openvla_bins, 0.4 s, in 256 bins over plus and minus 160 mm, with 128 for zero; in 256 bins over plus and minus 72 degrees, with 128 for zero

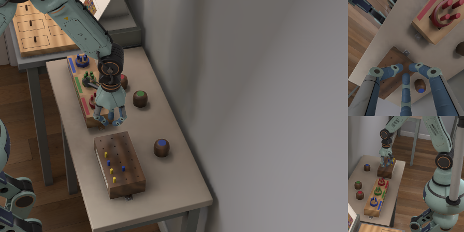R -199 13 1768, -9 68 73, 86 -32 40, 16, tips 0 -16 146, 14 8 146, -13 8 146. Base. Camera 1427, 7 -68 -72

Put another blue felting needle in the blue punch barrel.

152 179 82 128 126 125 28 128 128 128 128 128 128 128 128 128 128 128 128
